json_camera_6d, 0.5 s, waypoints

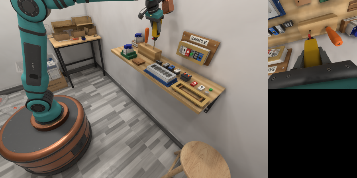R 150 -396 796, 31 51 80, -61 -54 58, 42. Base. Camera 1290, 4 -74 -67
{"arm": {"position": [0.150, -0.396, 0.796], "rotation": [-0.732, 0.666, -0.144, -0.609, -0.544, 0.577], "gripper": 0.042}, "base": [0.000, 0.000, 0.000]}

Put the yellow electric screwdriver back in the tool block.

{"arm": {"position": [0.149, -0.366, 0.824], "rotation": [-0.731, 0.667, -0.143, -0.609, -0.545, 0.576], "gripper": 0.032}, "base": [0.000, 0.000, 0.000]}
